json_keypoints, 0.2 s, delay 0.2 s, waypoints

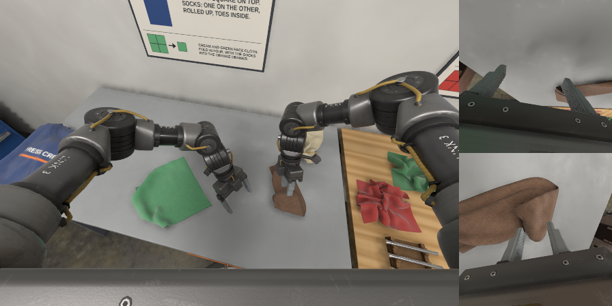R 439 -215 893, -38 -6 -92, -91 -14 38, 40. L 401 -36 878, -33 -38 -86, 74 -67 1, 100. Base. Head 0 54. Camera 123 1 1562, 58 0 -81, 0 -100 0
{"right": {"points": [484.5, -207.8, 1004.2, 466.3, -211.0, 881.9, 411.7, -219.7, 904.9]}, "left": {"points": [440.7, 9.7, 982.0, 445.2, -75.5, 878.6, 356.4, 4.4, 877.9]}, "base": [0.0, 0.0, 0.000], "head": [0.001, 0.950]}

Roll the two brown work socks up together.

{"right": {"points": [432.9, -217.1, 1022.5, 452.2, -213.6, 899.3, 384.7, -224.4, 907.6]}, "left": {"points": [440.6, 9.5, 981.9, 445.2, -75.7, 878.5, 355.9, 3.7, 878.2]}, "base": [0.0, 0.0, 0.001], "head": [0.002, 0.949]}
